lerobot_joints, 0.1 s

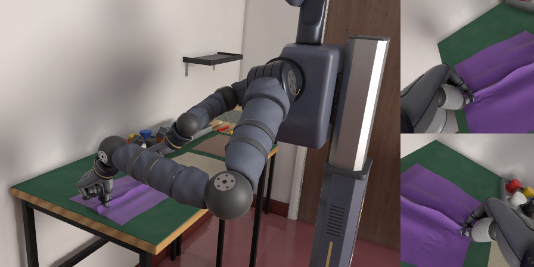R joints 64 -14 -95 83 -152 87 -72, 427 231 23, -1 20 -98, 100 -7 -3, 0, tips 15 39 126, 16 53 126, 7 45 63, -10 43 56, -22 42 50. L joints -16 58 14 107 68 -58 6, 445 422 23, -4 -20 -98, -100 7 3, 0, tips 15 -38 125, 17 -52 126, 6 -45 63, -10 -43 56, -22 -42 51. Torso joints 651. Base. Camera -226 1129 541, 45 -84 -31, -87 -49 5
{"right_j1.pos": 64.2, "right_j2.pos": -14.3, "right_j3.pos": -95.5, "right_j4.pos": 82.7, "right_j5.pos": -151.9, "right_j6.pos": 86.9, "right_j7.pos": -71.5, "right_grip.pos": 0, "right_thumb_x.pos": 14.6, "right_thumb_y.pos": 39.3, "right_thumb_z.pos": 125.5, "right_index_x.pos": 16.4, "right_index_y.pos": 53.1, "right_index_z.pos": 126.1, "right_middle_x.pos": 6.7, "right_middle_y.pos": 44.7, "right_middle_z.pos": 62.9, "right_ring_x.pos": -10.1, "right_ring_y.pos": 42.8, "right_ring_z.pos": 55.7, "right_little_x.pos": -22.0, "right_little_y.pos": 41.7, "right_little_z.pos": 50.5, "left_j1.pos": -16.4, "left_j2.pos": 57.6, "left_j3.pos": 13.9, "left_j4.pos": 107.4, "left_j5.pos": 67.6, "left_j6.pos": -58.4, "left_j7.pos": 5.6, "left_grip.pos": 0, "left_thumb_x.pos": 15.5, "left_thumb_y.pos": -38.1, "left_thumb_z.pos": 125.4, "left_index_x.pos": 16.5, "left_index_y.pos": -51.8, "left_index_z.pos": 125.7, "left_middle_x.pos": 6.5, "left_middle_y.pos": -44.7, "left_middle_z.pos": 62.7, "left_ring_x.pos": -10.4, "left_ring_y.pos": -42.9, "left_ring_z.pos": 55.8, "left_little_x.pos": -21.7, "left_little_y.pos": -42.1, "left_little_z.pos": 50.8, "t1.pos": 651.1, "forward.pos": 0.0, "left.pos": 0.0, "turn_left.pos": 0.0}

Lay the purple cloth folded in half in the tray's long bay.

{"right_j1.pos": 65.2, "right_j2.pos": -14.3, "right_j3.pos": -94.7, "right_j4.pos": 83.2, "right_j5.pos": -151.1, "right_j6.pos": 87.5, "right_j7.pos": -71.9, "right_grip.pos": 0, "right_thumb_x.pos": 16.9, "right_thumb_y.pos": 61.6, "right_thumb_z.pos": 117.0, "right_index_x.pos": 19.9, "right_index_y.pos": 32.0, "right_index_z.pos": 117.2, "right_middle_x.pos": 6.7, "right_middle_y.pos": 44.4, "right_middle_z.pos": 63.0, "right_ring_x.pos": -10.1, "right_ring_y.pos": 42.6, "right_ring_z.pos": 55.8, "right_little_x.pos": -21.6, "right_little_y.pos": 41.7, "right_little_z.pos": 50.5, "left_j1.pos": -16.0, "left_j2.pos": 58.3, "left_j3.pos": 14.3, "left_j4.pos": 108.0, "left_j5.pos": 68.0, "left_j6.pos": -59.3, "left_j7.pos": 6.3, "left_grip.pos": 0, "left_thumb_x.pos": 17.4, "left_thumb_y.pos": -60.3, "left_thumb_z.pos": 116.7, "left_index_x.pos": 20.7, "left_index_y.pos": -30.6, "left_index_z.pos": 116.3, "left_middle_x.pos": 6.5, "left_middle_y.pos": -44.8, "left_middle_z.pos": 62.6, "left_ring_x.pos": -10.7, "left_ring_y.pos": -43.2, "left_ring_z.pos": 55.6, "left_little_x.pos": -21.0, "left_little_y.pos": -41.8, "left_little_z.pos": 50.9, "t1.pos": 651.2, "forward.pos": 0.0, "left.pos": 0.0, "turn_left.pos": 0.0}
